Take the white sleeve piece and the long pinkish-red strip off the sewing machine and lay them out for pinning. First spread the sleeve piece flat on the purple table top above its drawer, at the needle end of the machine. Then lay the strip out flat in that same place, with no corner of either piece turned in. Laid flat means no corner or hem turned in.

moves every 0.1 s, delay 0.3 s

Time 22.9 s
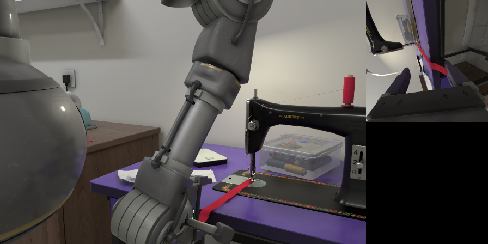C508 R509561409539528588489596474086e517469378

R500499500500500500460
R500499500500500500460
R500500500500500500460
R500500500
hold
R500499500500500500460
R500500500500500500460
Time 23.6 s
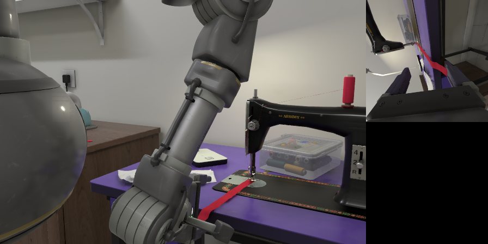C508 R509561409539528588489596475084e517469378

R500500500500500500460
R500500500500500500460
R500499499500500500479
hold
hold
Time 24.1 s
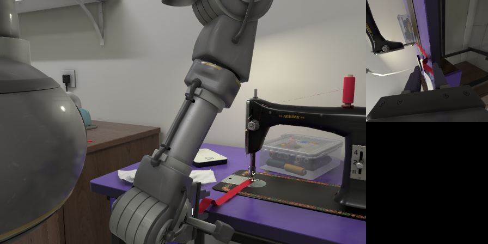C508 R509561409539528588489596475002e517469378

R499500500
R498501498e502502493
R496502495e503504487
R493504490e505505478
R491504487e504508473
R489504485e504507473
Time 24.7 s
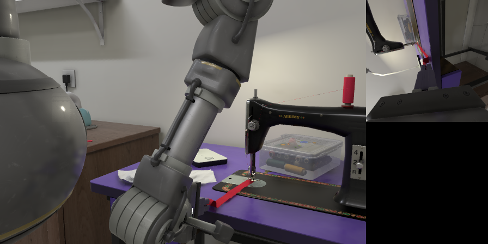C508 R509561408539528588489596475002e518469376

R490503485e503506476
R490502486e502506479
R490500486e502504479
R491496488e503499482
R494490492499499501500e504491487
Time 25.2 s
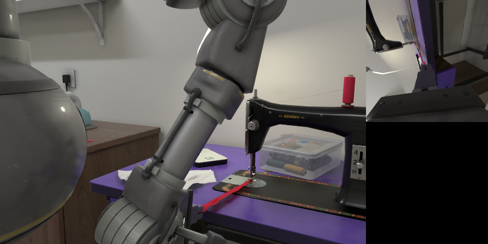C508 R505563403539528588489596475002e519472365

R497478498497497502500e508472499
R500466504495496502500e510456509
R503456509494494502500
R504452512493493502500
R504449516493491502500
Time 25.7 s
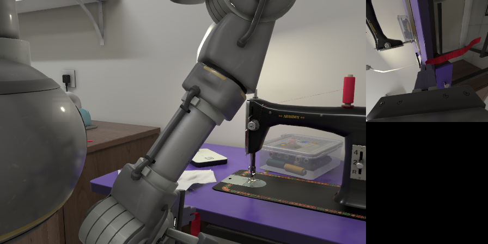C508 R502556399536531588488595471002e522465361

R503448520492489502500
R502447524492486501500
R502446526491483501500
R501445527491482501500
R501446528491481501500
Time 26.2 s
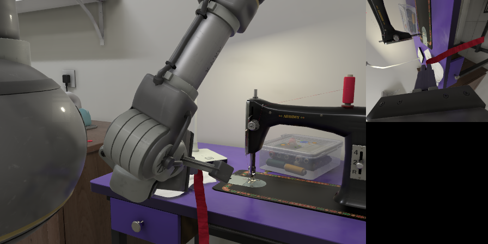C508 R503537405524542587489591459002e521432373

R499450530491481502500
R496455533491482502500
R490465540491483502500
R483474547492484502500
R479483553493485503500
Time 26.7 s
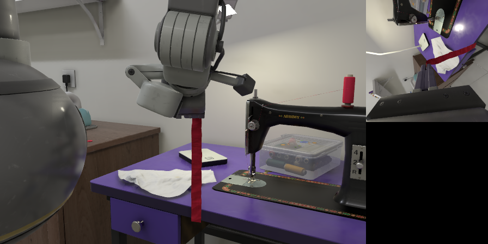C508 R504513418499554584501584446002e502395383

R477486555493486503500
R476488555493486503500
R475487555493486503500
R476488554494486503500
R478488550494487503500
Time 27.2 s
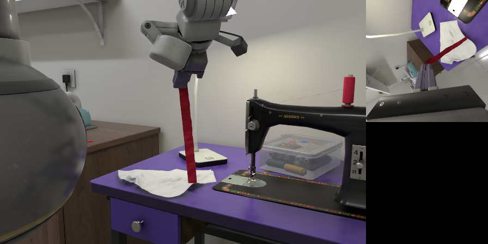C508 R495502442475565572513576436002e486383392

R482491539495490502500
R488494527497493501500
R493497514
hold
R500499501500500500500
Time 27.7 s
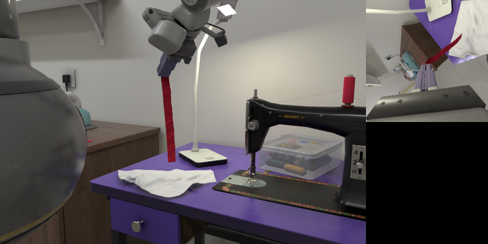C508 R486498461461569561521571433002e478383401

hold
hold
hold
hold
R499500501
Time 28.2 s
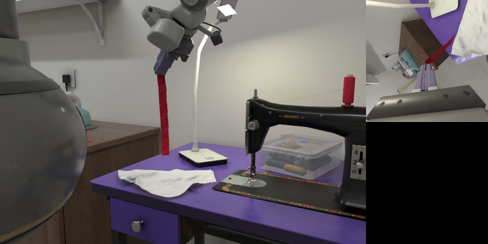C508 R485498464460569560522571433002e478383401

R498501506
R495503514
R491507527
R487510538499500500500
R485514543e493519526
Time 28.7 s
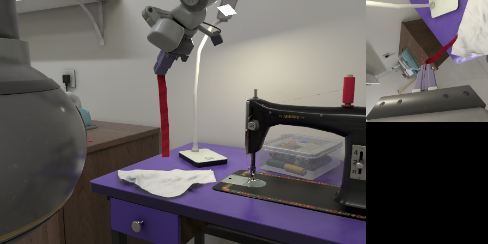C508 R485498466460569560522571433002e477384402

R486517541500500500500e494521526
R490523528
R495527515
R501531498
R505533486
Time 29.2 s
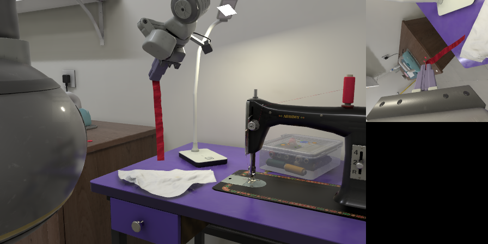C508 R479505482459569559522571433002e475392412

R508535475
R510535469
R511535465
R512536464
R512536463
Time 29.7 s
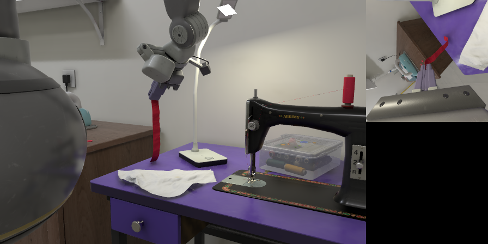C508 R481520477459569560522571433002e482402415

R512535464
R512533464
R511532465
R511531467
R510530468
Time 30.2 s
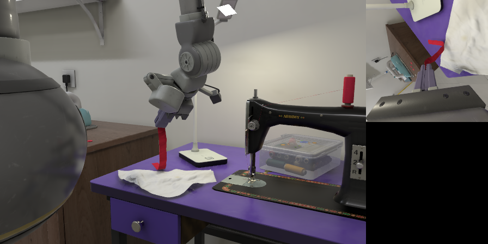C508 R486534462459569560522571433002e493413413

R510530468
R510529469
R510526471
R508523475
R506519479
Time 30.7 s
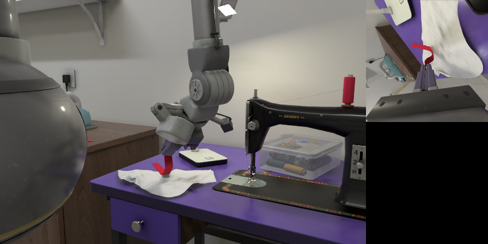C508 R491548447459569560522571433002e502425408

R505516483
R504512487
R503508491
hold
hold
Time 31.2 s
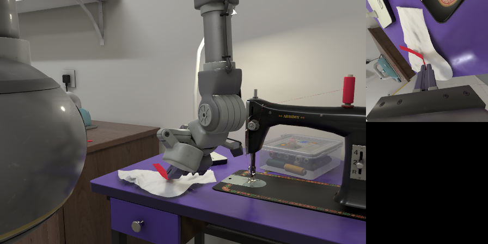C508 R494558437459569560522571433002e506434405

R500500500
hold
hold
R500500500500500500533
hold
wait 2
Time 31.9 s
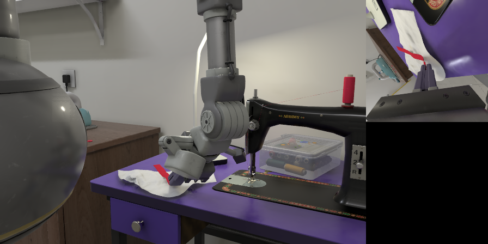C508 R495559436459569560522571433002e507435404

hold
R500499500
R500499499
R501498496
R503497491
R505496485
R506493481500501500500
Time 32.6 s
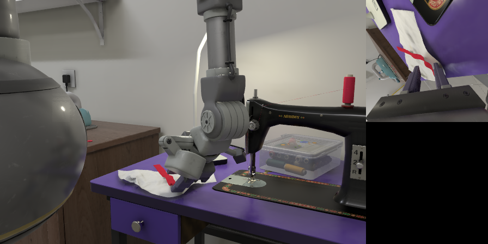C508 R495559435459569560522571433035e507435404

R507491478499502499500
R508484479497504497500
R508476480495507495500e495468496
R508467483493510493500
R508462483492512491500
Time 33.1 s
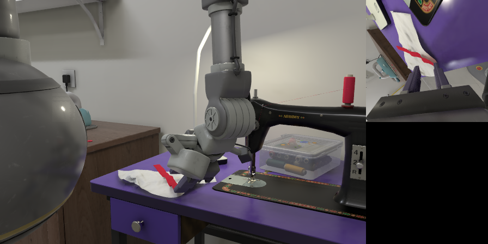C508 R498556427462571560522570431035e509431400

R508459484491514491500
R508459484491514491500
R507465486493512492500
R505474490495508494500
R503484494497505496500
